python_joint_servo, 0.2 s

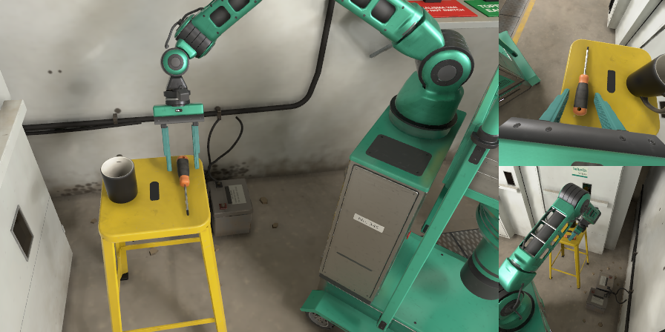R joints -23 56 11 85 -28 44 -87, 736 409 678, -35 35 -87, 71 71 0, 62. Camera 157 1019 1452, 38 -63 -68, -83 -56 6
arm.servo_j([-0.401, 0.969, 0.185, 1.486, -0.483, 0.766, -1.516])
arm.gripper.move(0.062)

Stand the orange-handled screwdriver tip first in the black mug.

arm.servo_j([-0.403, 0.979, 0.183, 1.487, -0.483, 0.756, -1.520])
